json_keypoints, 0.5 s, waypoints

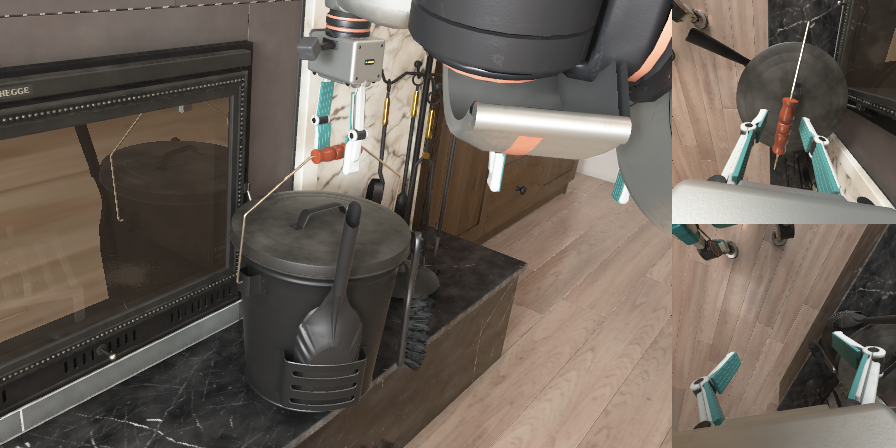R 545 102 452, 0 0 -100, 0 100 0, 144. L 733 379 413, -1 0 -100, 73 69 0, 55. Camera -263 374 751, 91 0 -41, 4 -100 9
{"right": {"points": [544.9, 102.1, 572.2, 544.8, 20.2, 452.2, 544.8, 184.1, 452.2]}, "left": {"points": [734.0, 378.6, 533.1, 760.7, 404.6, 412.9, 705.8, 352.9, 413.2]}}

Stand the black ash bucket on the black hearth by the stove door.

{"right": {"points": [544.8, 102.1, 573.1, 544.7, 20.2, 453.1, 544.9, 184.1, 453.1]}, "left": {"points": [734.8, 378.1, 495.8, 758.1, 400.2, 375.8, 711.2, 355.9, 375.9]}}
